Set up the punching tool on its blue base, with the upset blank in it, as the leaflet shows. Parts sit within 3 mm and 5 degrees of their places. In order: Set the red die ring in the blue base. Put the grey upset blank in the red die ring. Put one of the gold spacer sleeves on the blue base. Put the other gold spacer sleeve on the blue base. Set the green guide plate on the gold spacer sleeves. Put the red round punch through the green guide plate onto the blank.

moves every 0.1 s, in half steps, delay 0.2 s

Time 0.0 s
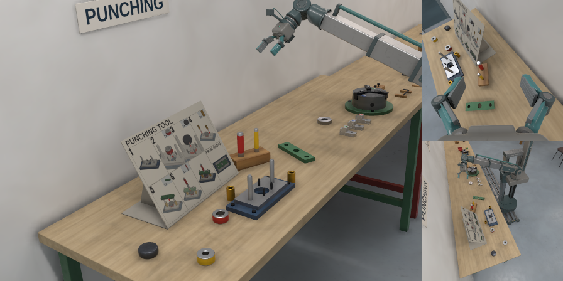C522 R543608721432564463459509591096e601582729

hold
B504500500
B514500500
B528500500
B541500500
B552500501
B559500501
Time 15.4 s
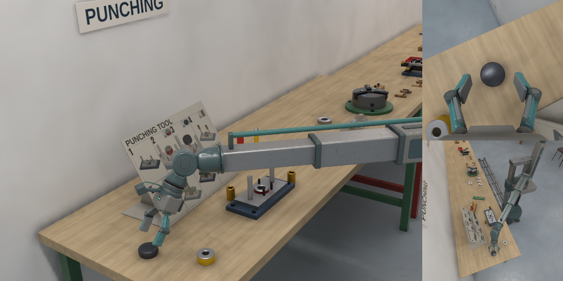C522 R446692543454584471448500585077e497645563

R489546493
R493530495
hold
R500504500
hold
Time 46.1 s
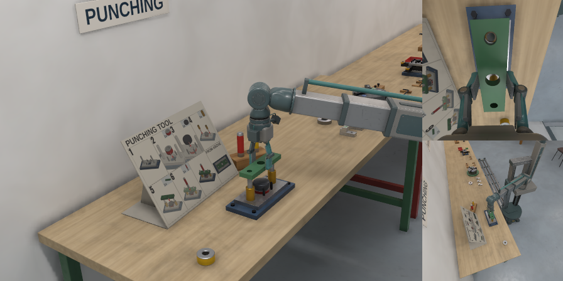C522 R529674613500600501580500441048e553623609

R500536500
R500520500
hold
hold
R502494500
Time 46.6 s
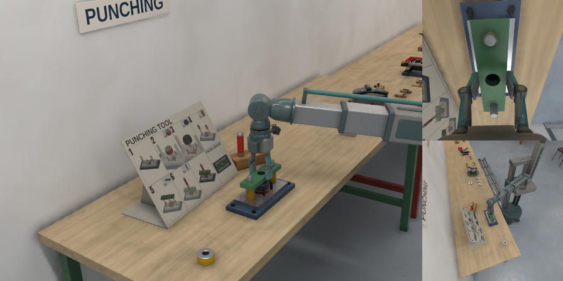C522 R529683613500600500581500441048e554629609

hold
hold
hold
R500500500500500500512
hold
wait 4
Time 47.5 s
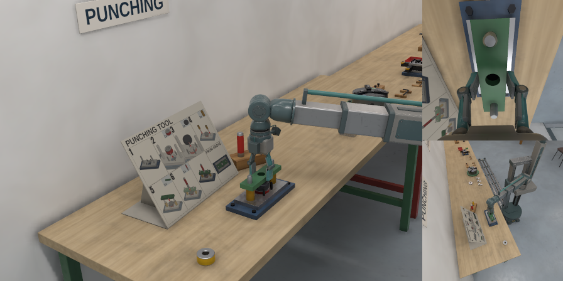C522 R529683613500600500581500441059e554629609

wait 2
R500478502
R501456508
R498436533505490495500
R494432559511478493500
R490444578521462489500
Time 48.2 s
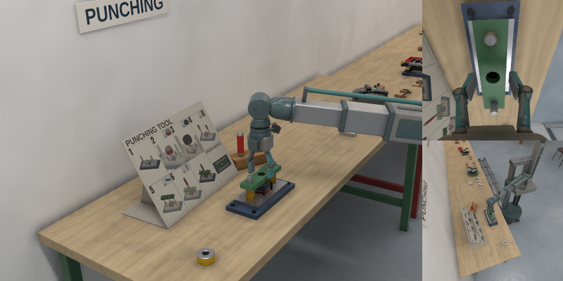C522 R529678613500600501581500441060e553624610

R490456582526452487500
R490470582532444486500
R489474584535442489500
R489478584535440493500
R491480584536442495500
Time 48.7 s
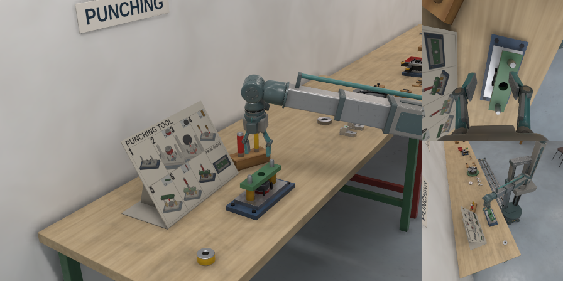C522 R527668630506598519595500470060e548617616

R489482584536442499500
R487484586537442503500
R487488586537440505500
R485490585536440510500
R484494583534442512500
